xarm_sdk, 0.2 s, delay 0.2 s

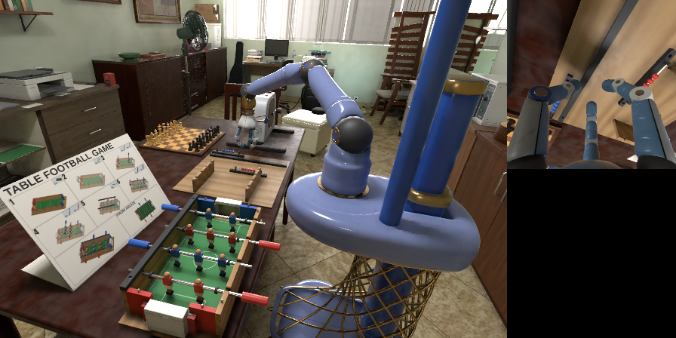R 495 -389 100, 0 1 -100, 1 100 1, 37, tips 0 -27 147, 23 14 147, -23 13 147. Base. Camera 130 840 620, 23 -86 -45, -96 -27 3
arm.set_servo_cartesian([494.7, -388.9, 100.2, 179.5, -0.2, 179.4])
arm.set_gripper_position(224)
arm.move_thumb(0.0, -27.0, 146.8)
arm.move_index(23.0, 13.5, 146.5)
arm.move_middle(-22.8, 13.2, 146.8)
base.move(0.0, 0.0, 0.0)

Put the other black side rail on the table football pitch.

arm.set_servo_cartesian([496.4, -389.7, 63.0, 180.2, 0.0, 179.4])
arm.move_thumb(0.0, -27.7, 146.8)
arm.move_index(23.4, 13.4, 146.8)
arm.move_middle(-22.4, 13.6, 146.9)
